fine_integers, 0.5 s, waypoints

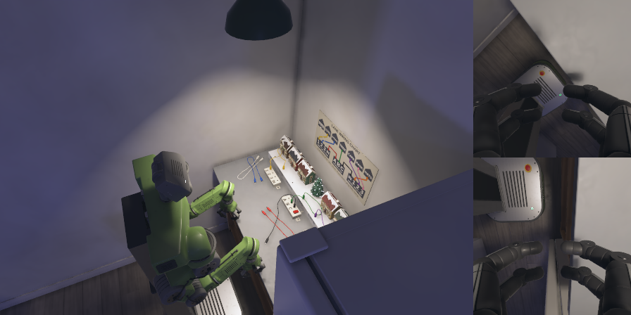R 291 -160 48, 0 0 -100, 100 0 0, 20, tips 19 -18 131, 18 18 131, -18 19 131, -18 -19 131. L 302 187 53, 0 1 -100, 77 -64 -1, 25, tips 18 20 131, 18 -21 131, -18 -21 131, -18 21 130. Base. Camera 79 -785 1532, 20 67 -71, 93 -35 -7
29144,-15988,4823,22239,22169,32,2033,1877,-1817,13079,1842,1816,13082,-1842,1861,13091,-1842,-1886,13056,30161,18680,5307,-28349,-13333,-8,2479,1808,2025,13053,1842,-2054,13072,-1842,-2072,13053,-1842,2077,13032,0,0,0

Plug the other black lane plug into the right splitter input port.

29147,-15880,4845,22261,22150,25,2084,1876,-1817,13078,1842,1808,13088,-1842,1908,13062,-1842,-1937,13101,30162,18786,5280,-28382,-13349,31,2522,1809,2022,13052,1842,-2070,13081,-1842,-2114,13041,-1842,2107,13015,-3,-7037,1
